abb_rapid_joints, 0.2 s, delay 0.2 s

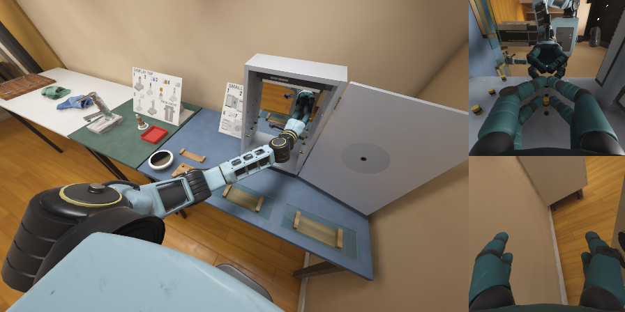R joints -10 5 -34 33 18 -87 -51, -76 -239 616, -89 -22 -40, -1 89 -46, 112, tips 19 -66 131, 19 66 131, -19 66 131, -19 -66 131. L joints 37 9 -42 77 136 34 71, 722 65 1095, 100 -9 0, 0 0 100, 0, tips 19 6 130, 19 -7 130, -19 -13 132, -19 11 132. Torso joints 782. Base. Camera 120 39 1479, 56 33 -76, 50 -87 0
T_ROB_R: MoveAbsJ [-9.6,5.4,-34.2,33.4,18.4,-87.1,-51.1], vmax, fine, tool0;
T_ROB_R: g_MoveTo 111.7;
T_ROB_R: Set_thumb [18.6,-65.9,131.2];
T_ROB_R: Set_index [18.6,65.7,131.2];
T_ROB_R: Set_middle [-18.6,65.7,131.2];
T_ROB_R: Set_ring [-18.6,-65.7,131.2];
T_ROB_L: MoveAbsJ [37.4,8.9,-41.7,76.7,136.1,34.2,71.0], vmax, fine, tool0;
T_ROB_L: g_MoveTo 0.0;
T_ROB_L: Set_thumb [18.7,6.3,130.2];
T_ROB_L: Set_index [18.6,-7.0,130.3];
T_ROB_L: Set_middle [-18.6,-13.2,131.7];
T_ROB_L: Set_ring [-18.6,10.9,131.8];
Set_torso [781.8];
Set_base [0.0,0.0,0.0];

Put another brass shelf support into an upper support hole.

T_ROB_L: MoveAbsJ [38.2,6.3,-41.9,74.4,134.4,34.6,71.5], vmax, fine, tool0;
T_ROB_L: Set_thumb [18.7,4.9,129.5];
T_ROB_L: Set_index [18.6,-4.1,128.7];
T_ROB_L: Set_middle [-18.6,-6.1,129.4];
T_ROB_L: Set_ring [-18.6,4.0,129.4];
